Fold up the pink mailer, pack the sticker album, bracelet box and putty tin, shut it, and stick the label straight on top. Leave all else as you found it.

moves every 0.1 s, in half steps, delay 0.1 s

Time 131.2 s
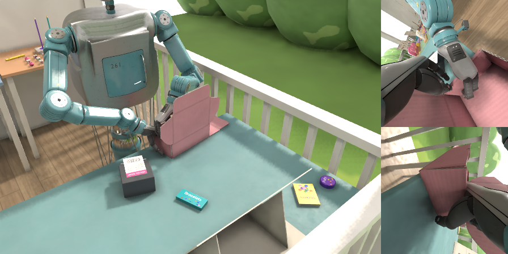C533 R469711525543576451576498564022t515529624i521565625m504566625e376640500 L472692526513598483576501565002t516459625i521433625m504449626e501665614

Lt505465479i499525490m501513493
R498518492 Lt499506503i500497502m500497502
R499514494494498497500 Lt498509504i498499502
R500508493494494497500 Lt498512505i496500502m499493504
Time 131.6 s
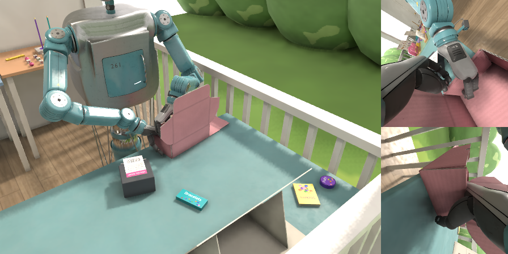C533 R469711525543576451576498564022t515529624i521565625m504566625e376640500 L472692526513598483576501565000t517446620i526442624m505457621e501664614

R501504495495494496500 Li499504500
R502500496495494496500 L500500500t498505501i500506500
R503496498495494496500 Li500506500
R503496498496494498500 Li499506499
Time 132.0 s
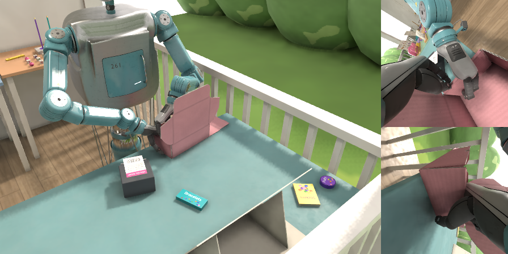C533 R469711525545575452574499567022t515529624i521565625m504566625e376639499 L472692526513598483576501565000t516456624i522443626m504451625e501665614

R502496499 Lt500491496i499508496m500503498
R500498500499498498500 Lt500488496i499507496
Lt499497499i500501499m500501499
R500502500 Li500501500
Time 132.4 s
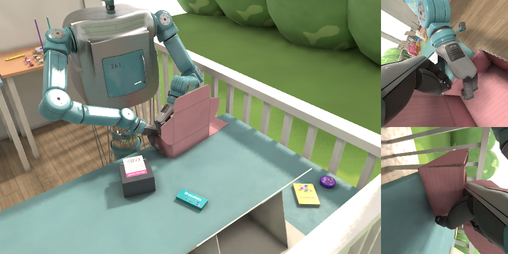C533 R470710525547574452572499569022t515529624i521565625m504566625e376638499 L472691526513598483576501565000t515456623i521447625m504451625e501665614

Rt500502500i500498500m500497500 L499494503
Rt500503500i500497500m500496500 L502470512
R500502500i500497500m500495500 L508452530499498503500
R500504500t500503500i500496500m500495500 L519462554499494505500
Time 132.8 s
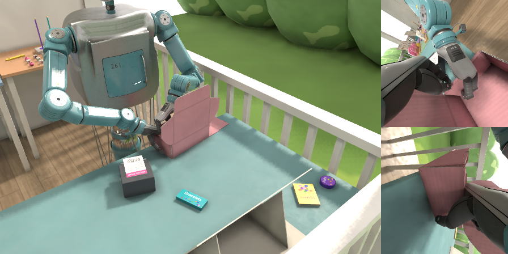C533 R470710525547574452572499570018t515530624i521564625m504564625e376638499 L472689527513598483576501565000t515456624i522446625m504451625e502664614

R501504502m500495500 L528480574500490507500
R501504502t500503500i500496500m500495500 L537494589499486510500
R496504498i500496500m500495500 L539502597498484513500
R483504487t500503500i500496500m501500500 L541504601498484513500
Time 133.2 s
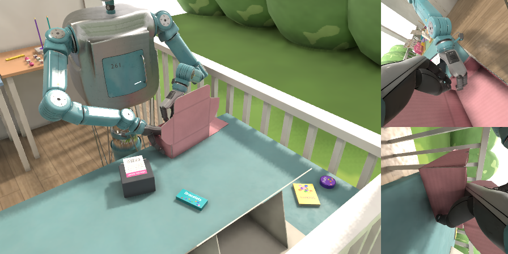C533 R470710525547574453572499570011t515533624i521559625m504558625e376639499 L478683542509598483571506570000t515456624i522446625m504451625e507664629

R469504478t500498500i500496500 L542504602500484512500e507472634
R464504477t500501500i500499500m500498499 L541508601500484512500
R464504477t502517494i499490496m500492497 L540514599499484510500
R464504477t504533485i499481490m500488494 L540522599499484510500
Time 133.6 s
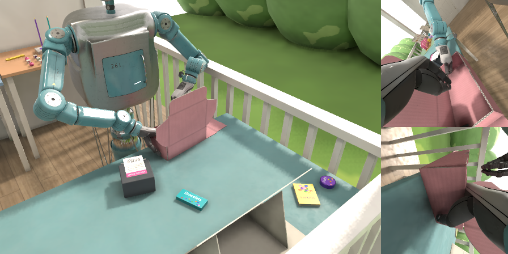C533 R465710522547574453572499570009t515533624i521556626m505557625e370638498 L486684564502598482561514578000t515456624i522446625m504451625e509658658

R463502475t505538479i498477487m501486493 L538530598499484510500e476426620
R463502475t506537480 L537536596499486510500e459434606
R463502475i502477488 L537540596500486512500e447446588
R464502477t504536480 L538542598500484512500e435460572
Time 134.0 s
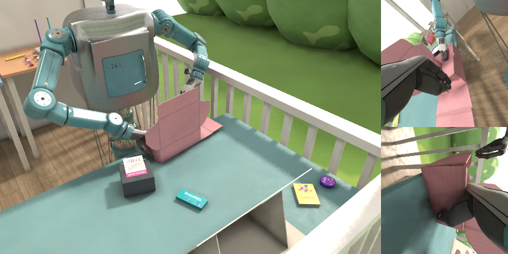C533 R457710517547575453572499569003t516537623i521554624m506555625e362636497 L495689585496598479550520584000t515456624i522446625m504451625e504642684

R464504477i498478488 L535542593499486510500
R464504477 L529534575500488507500
R467502479 L520524555500492504500
R480504486 L509514527502496503500
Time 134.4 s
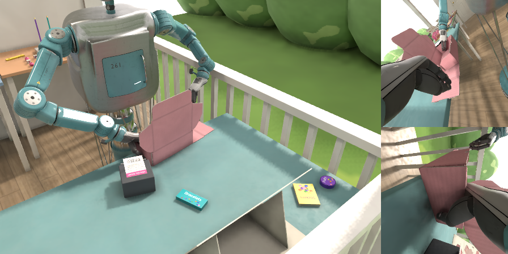C533 R450710512547574453572499570003t516537623i521554624m507555625e354634497 L502697604491597477539524589000t515456624i522446625m504451625e491636697

L502506508
hold
hold
Lt501498500i499500500
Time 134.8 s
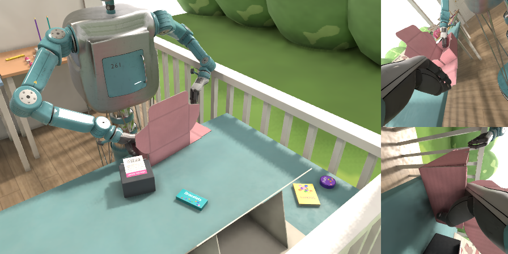C533 R447710511547574453572499570003t516537623i521554624m507555625e351633497 L503699607490597478537524589000t515456624i522446625m504451625e488636698

Lt515492498i501483503m500495503
Lt536480489i503449498m498465508
Rt505536480m498486492 Lt544466475i505430484m499427499
Lt531458462i504434472m501411478
Lt505458460m502434470
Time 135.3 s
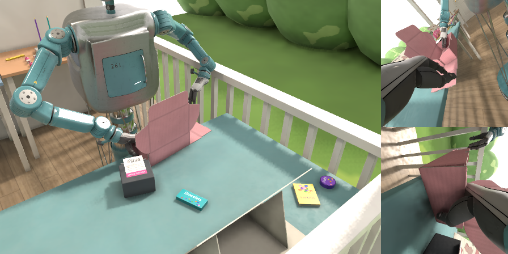C533 R447710511547574453572499570003t516537623i521554624m505555625e351633497 L503699607490597478537524590017t550439614i524399625m502414633e488636698

Rm503487493 Lt495472473
Lt497488487i500495495m501488489
Lt496495495i500496495m500496496
R502502499 L500504493t497498500
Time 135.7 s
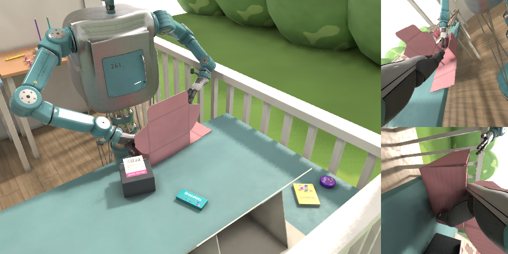C533 R447710511547575453572499570003t515536623i521554624m501554624e352633497 L503699607490597478537524590029t559398575i527359601m504348603e488636698

L500516477503502498500
L501530458505502497500
L500542440509504495500t501500500
Rt504536480 L499548429509504495500t500500499
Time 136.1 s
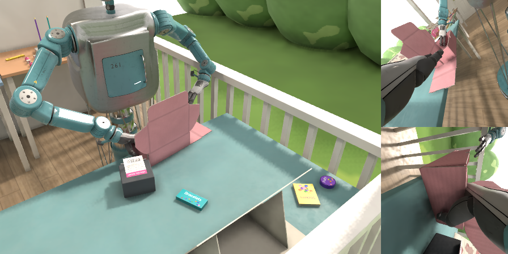C533 R447710511547575453572499570003t515536623i521554624m501554624e352633497 L503702602491598480539522590029t556396575i527357597m504347602e493639694

L498548428509504495500
L488540431507502496500t499500500
L472522440t498499501
L461506451502500499500t498499501
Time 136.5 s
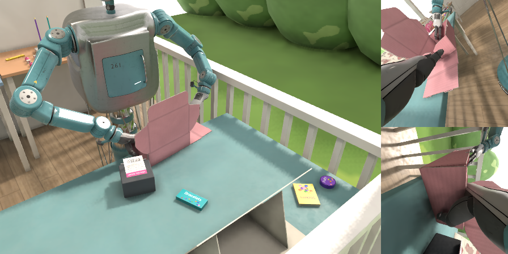C533 R447710511547575453572499570003t515536623i521554624m501554624e352633497 L502712588494599487542514590030t557397574i527356597m504347602e501649681

Rm504486492 L458500459
L460500463t501500500
L463500468t499500500
L474498478
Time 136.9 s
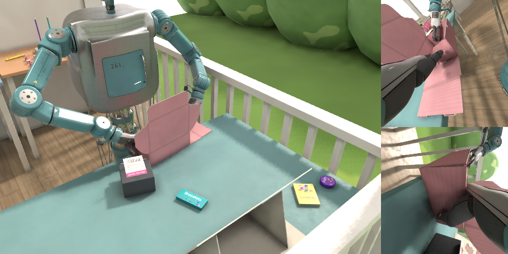C533 R447710511547575453572499570003t515536623i521554624m501554624e352633497 L494713578495599488542513590029t556396575i527356597m504347602e499656674

L499498505t497499500e494498506
L524500537t501500500e506474531
Rt503536481m504485492 L539500565t500499500e514450552
L537502585498496501500t502501500e508436567
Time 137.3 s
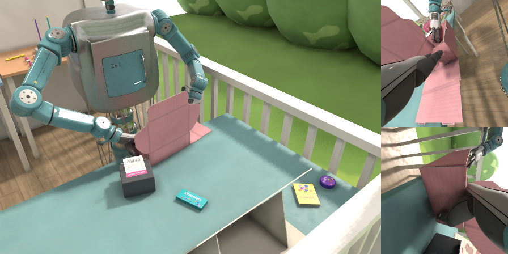C533 R447710511547575453572499570003t515536623i521554624m501554624e352633497 L493713579495599488542514590029t554396575i527357597m504347602e498656675

L516510604500490500500e484428581
Rm500486493 L491518618500484500500e458428584
L480522627500482500500t500499500e438428581
L478522623500482500500e427436569
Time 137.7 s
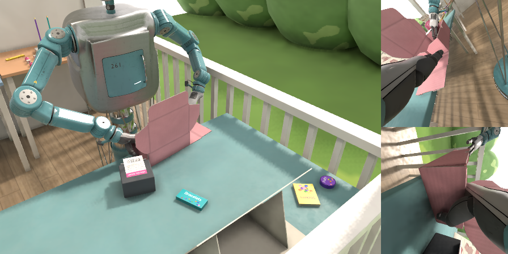C533 R447710511547574453572499569003t515536623i521554624m507555625e352633497 L497715601495599486535515592030t556396574i527356597m504347602e495641691

L482518605502484499500
L487512574502488499500
L494508538
Lt499499500
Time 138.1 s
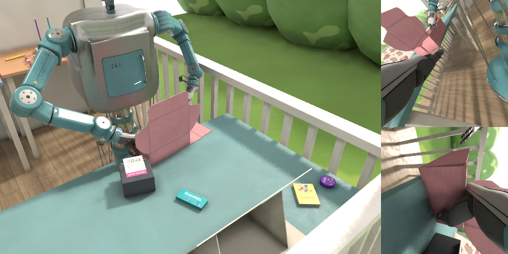C533 R447710511547574452572499569003t515536623i521554624m509555625e351633497 L493718623497599486524515596030t557397574i527357597m504347602e480631703

hold
hold
Lt501500500
Re492512507
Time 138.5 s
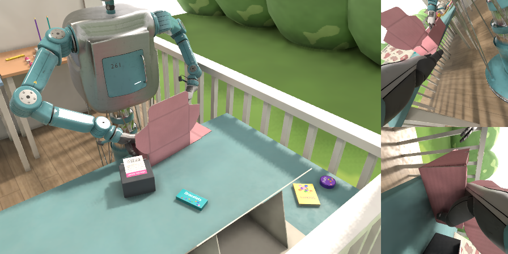C533 R447710511547574452572499569003t515536623i521554624m509555625e351633497 L493719624497599486524514596029t556396574i527356597m504347602e479630703

Re483522514
Re479528519 Lt499500500
Rt504536480i498479489m496485492e478528522
Re479528524 L500500500
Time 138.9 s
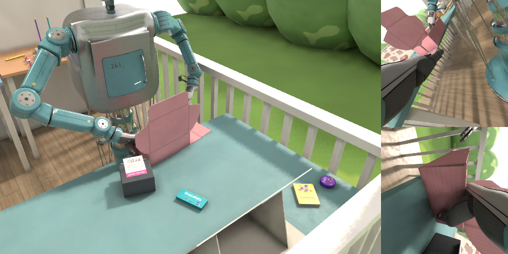C533 R447710511547574452572499569003t515536623i521554624m509555625e349637500 L493719624497599486524514596030t558397574i527356597m504347602e479630703

Re481530523
Re482530524 Lt498499500
Re481532527 Lt500500501
Re483534531 Lt501500500
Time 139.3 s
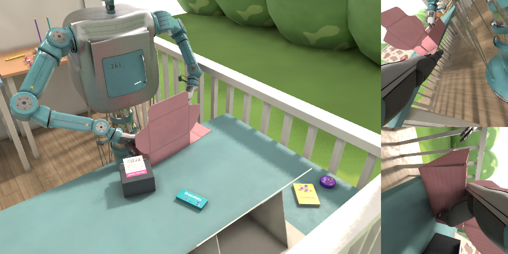C533 R447710511547574452572499569003t516536623i522554624m509554625e345643504 L493719624497599486524514596029t556396574i527357597m504347602e479630703

Re485536534 Lt500500501
Rt502528488i498484493m496487493e486534536 Lt500501500
R500500500t501510497i499494498m498496498 Lt501500500
R500498500t500499500i501500500m501500500 Lt500500499
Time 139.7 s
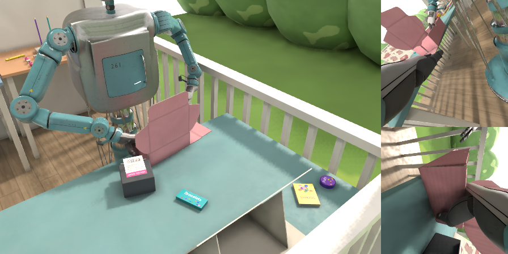C533 R447710511547574453572499569003t516536623i521554624m508555625e341650511 L493719624497599486524514596029t556396575i527357597m504347602e479630703

R501494497t501499500i502501500m503501500 Lt499499500
R499492498t500499500i501502500m502502500
R498488501t500499499i500502499m501502499
R498484504t500496500i500507500m500506500
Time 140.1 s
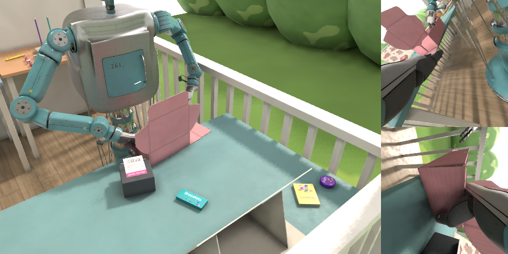C533 R447709510547574453572499570008t516533624i522556625m509557625e341650511 L493719624497599486524514596029t556396574i527356597m504347602e479630703

R495468507t499489500i500513501m499511500 Lt501500500
R490454510t499487500i500514501m498512500
R490454510504500502500t499492501m496509500e484488496
R492462509508500507500i499505500 Lt499500500
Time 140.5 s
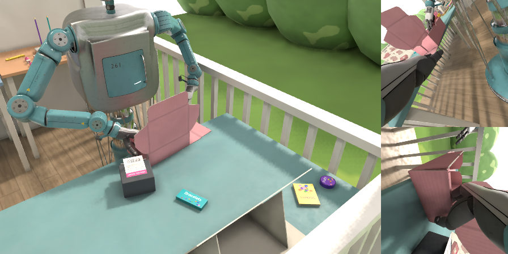C533 R446703512548574452572499570028t515524624i522567625m508568625e338648511 L493719624497599486524514596029t557396574i527356597m504347602e479630703

R497466506517502513500m497502500
R501468502528504521500 Lt500500501
R504470500540506530500 L500500500t499499500
R507472500548506535500 Lt499499500
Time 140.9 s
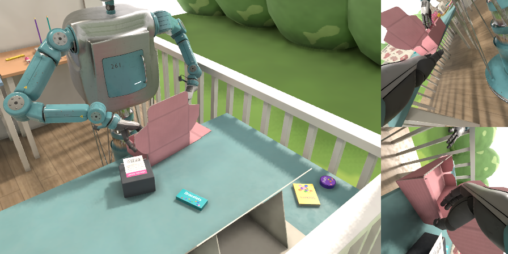C533 R445695514539584462573497568036t515521625i521572625m504572625e339644507 L493719624497599486524514596030t557396574i527357597m504347602e479630703

R511474503550508536500 Lt501500500
R516478507548510535500
R520484514536512528500
R526492522523514517500 Lt499500500
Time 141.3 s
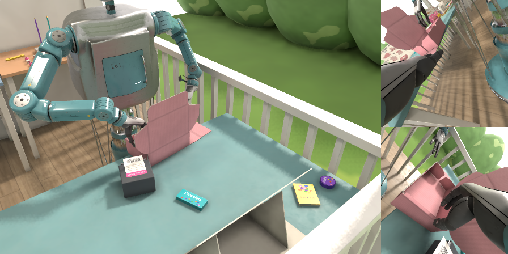C533 R446690515514599493578493562036t515521625i521572625m504572625e351639500 L493719624497599486524514596030t557397574i527356597m504347602e479630703

R538502538512522509500
R549514553503526505500
R545538550498522501500
R534560536499512498500 Lt499499500
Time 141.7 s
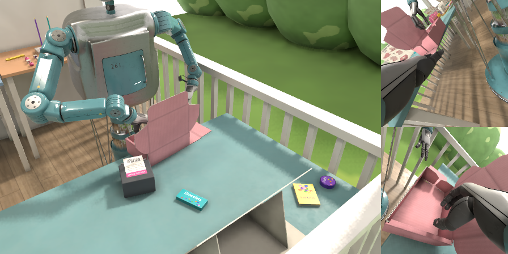C533 R453691524504600503587495549036t515521625i521572625m504572625e360643501 L493719624497599486524514596030t557397574i527357597m504347602e479630703

R523574524500506500500
R516576516 L499502498t501500500
R510560510499500498500 L494518494501492502500t500500501
R505542504 L490538490501486502500t501500500
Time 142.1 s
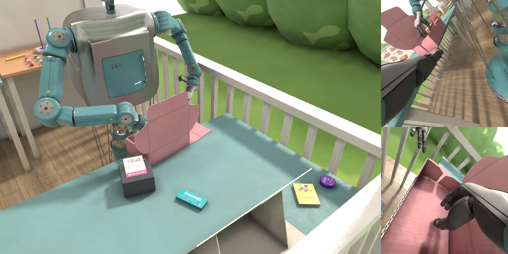C533 R459705530504600502590495543036t515521625i521572625m504572625e366650506 L493719624497599486524514596029t556396574i527357597m504347602e479630703

R500532500 L489548481500480500500t499500500
R498526501 L493548476500480500500
R499516498 L497530483500486500500t499500500
hold
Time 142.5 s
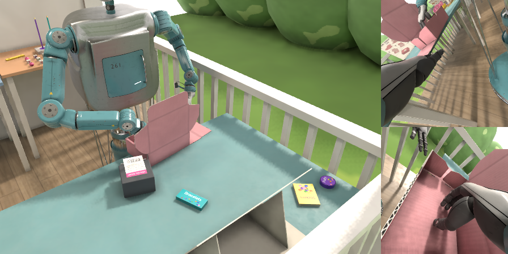C533 R460712530505600502590494543037t515520625i521572625m504572625e367653509 L491728621498599486511514598030t557397574i527356597m504347602e475638700

R497516499 L499502498t498499500
Rt499502499 Lt501500500
L504500495t501500500
Rt499502500 L516500479500498500500t501500500
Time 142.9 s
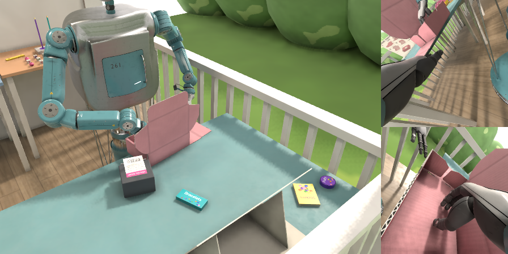C533 R460712530505600502590495543037t516520624i521572625m504572625e367653508 L490730620499599486509514599029t555396574i527357597m504347602e474640700

L525498463500496500500
L525482467t501500500
Rt499503500 L518466483t501500500
L512454493500504500500
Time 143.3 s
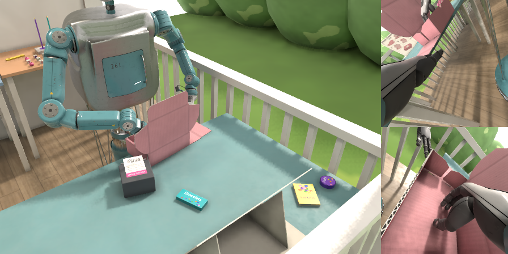C533 R460712530504600502590495543037t516520624i521572625m504572625e367653508 L494728614499599486507514599029t557396574i527356597m504347602e477642698

L509446495500508500500
L508440491500514500500t498500500
L509436483500520500500
L510430469500528500500m500499499
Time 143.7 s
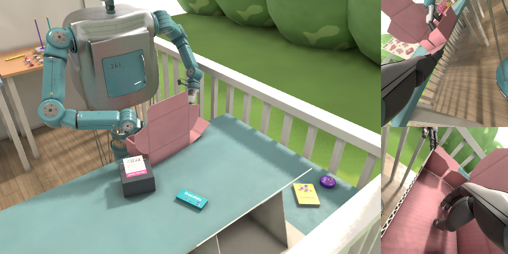C533 R460712530504600502590495543036t515521624i521572625m504572625e367653508 L496717613498599486513514598029t557396574i527356597m504348603e481636700

Rt499503501 L509428456498534501500
L508436442498538501500
L506446434501536502500
Rt498504500 L496456424501530502500
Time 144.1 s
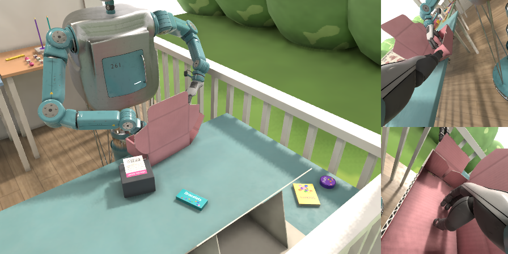C533 R460712530504600501590495543036t515521625i521572625m504572625e367653508 L498702604495599487537514592029t555396574i527357598m504347602e497631696

L488464419498524501500e567522432
L483476422497518502500e541542435
L479486427495514503500e519554441
L478500437491508505500m500498498
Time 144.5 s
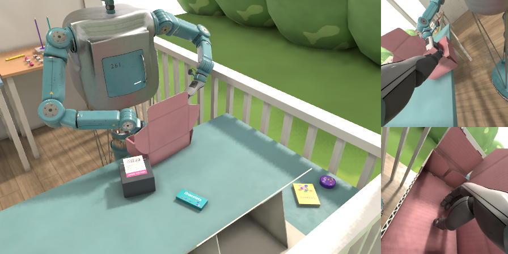C533 R460712530504600501590496543036t515521625i521572625m504572625e367653508 L496694588492599488553514583029t555396574i527357597m505348603e512636682

L480510454490502506500
L496510489490496506500
Rt498504499 L516504521490492506500
L533500553490486506500m499499499
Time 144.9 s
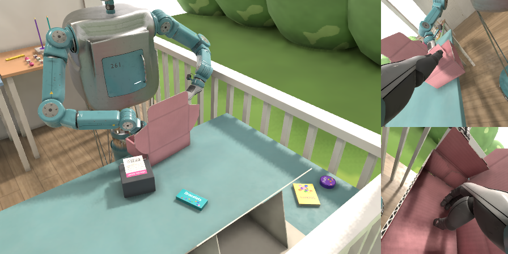C533 R460712530504600502590496543036t515521625i521572625m504572625e367653509 L492695579488598482555522581030t555396574i527357597m505346602e511644676

L539498572490478506500e460448576
L539498584490472506500m500499499e425464582
L538496587491470505500m500500499e401480577
L533496578495474503500m500501500
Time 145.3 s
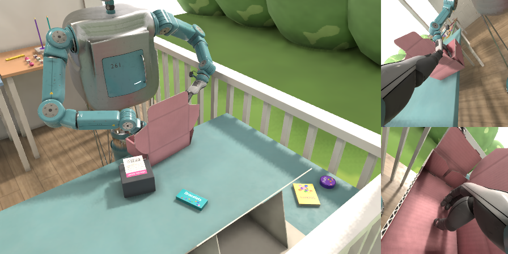C533 R460712530504600502590496543036t515521624i521572625m504572625e367653508 L499694593487595472541531586030t555396574i527357597m504345601e502635691

L525498560497480502500m500501501
L514500533500488500500
hold
hold
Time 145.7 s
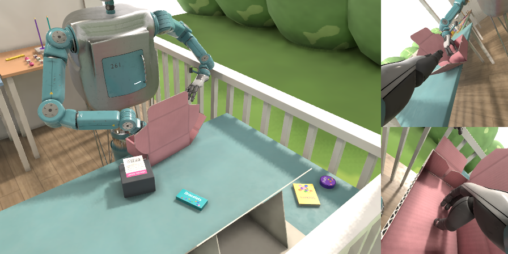C533 R460712530504600502590496543036t515521624i521572625m504572625e367653508 L504694606490594467527535590030t555396574i527357597m504346601e486633700

L502502499500500500500
Rt499504500
hold
hold
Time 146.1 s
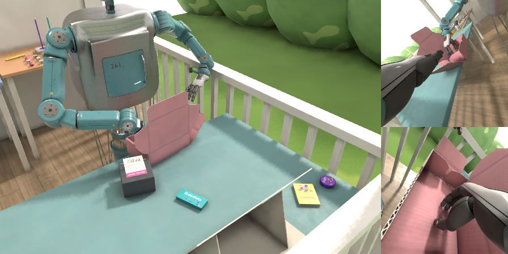C533 R460712530504600502590496543036t515521624i521572625m504572625e367653508 L505694606490594467527534590030t555396574i527357597m504346602e486633700

Lt510507504i499505505m500503502
Lt522530520i498512513m500513512
Lt515560538i496526522m500525517
Lt482584546i496528520m500537519
Lt444587532i497520512m500529512
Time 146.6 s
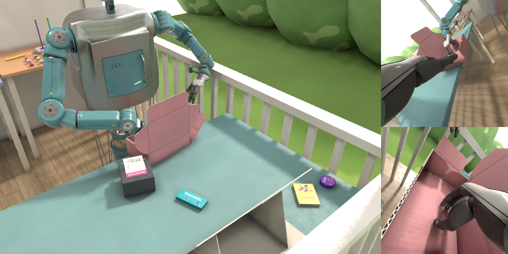C533 R460712530504600502590496543036t515521624i521572625m504572625e367653508 L505694606490594467527534590051t576436601i524375614m504366617e486633700

Lt445560513i498512506m500518506
Li499508503m500510501
Lt486512497m500506500
hold
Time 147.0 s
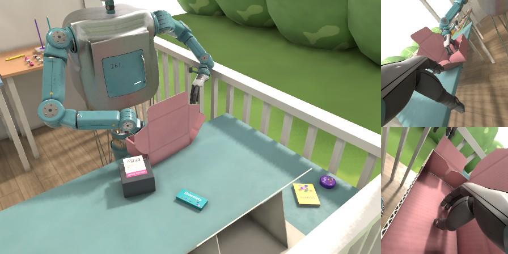C533 R460712530504600502590496543036t515521624i521572625m504572625e367653508 L505694606490594467527534590096t519509624i521393624m504392625e486633700

L502502496499500498500t497497500i500507501m500503500
L506506487495504491500t499490501i500513501m500508500
L509510476492510482500t499489501i500515501m500513500
L511512471489512476500t500487500i500513500m500513500
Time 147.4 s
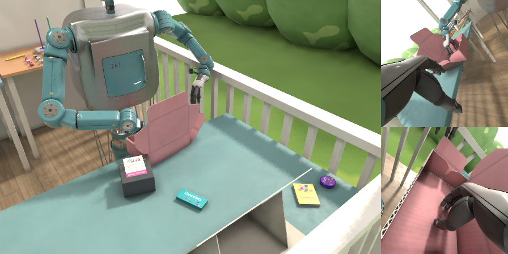C533 R460712530504600501590496543036t515521624i521572625m504572625e367653508 L506694604494593465530535589088t515504624i521405625m504399625e486634700

L511512471488510475500t500489500i500513500m500513500
L512512472489510476500t500489500i500513500m500512500
L512512472489512476500t500487500i500512500m500512500
L514512471489512476500t500489500i500505500m500512500
